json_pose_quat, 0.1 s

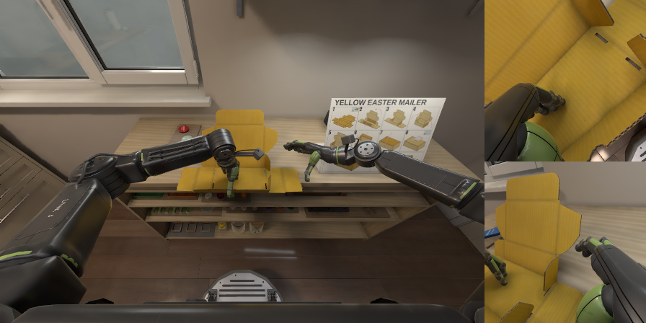R 490 -190 950, -19 74 -64, 97 25 1, 96, tips 15 -36 106, 21 130 107, 4 131 108, -13 130 105, -30 123 86. L 438 35 889, -40 6 -92, -91 14 40, 96, tips 15 11 123, 21 -104 125, 4 -104 125, -12 -105 122, -28 -102 103. Base. Head 0 49. Camera 96 -2 1406, 66 0 -75, 0 -100 0
{"right": {"position": [0.490, -0.190, 0.950], "rotation": [0.334, -0.553, -0.718, -0.261], "gripper": 0.096, "thumb": [0.015, -0.036, 0.106], "index": [0.021, 0.130, 0.107], "middle": [0.004, 0.131, 0.108], "ring": [-0.013, 0.130, 0.105], "little": [-0.030, 0.123, 0.086]}, "left": {"position": [0.438, 0.035, 0.889], "rotation": [0.134, 0.639, -0.742, -0.154], "gripper": 0.096, "thumb": [0.015, 0.011, 0.123], "index": [0.021, -0.104, 0.125], "middle": [0.004, -0.104, 0.125], "ring": [-0.012, -0.105, 0.122], "little": [-0.028, -0.102, 0.103]}, "base": [0.000, 0.000, 0.000], "head": [-0.001, 0.848]}

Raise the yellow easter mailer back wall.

{"right": {"position": [0.508, -0.186, 0.926], "rotation": [0.359, -0.541, -0.709, -0.277], "thumb": [0.015, -0.036, 0.107], "index": [0.021, 0.129, 0.108], "ring": [-0.013, 0.131, 0.104], "little": [-0.030, 0.125, 0.083]}, "left": {"position": [0.436, 0.037, 0.878], "rotation": [0.149, 0.634, -0.740, -0.168], "thumb": [0.015, 0.011, 0.124], "index": [0.021, -0.106, 0.124], "middle": [0.005, -0.127, 0.119], "little": [-0.028, -0.104, 0.102]}}
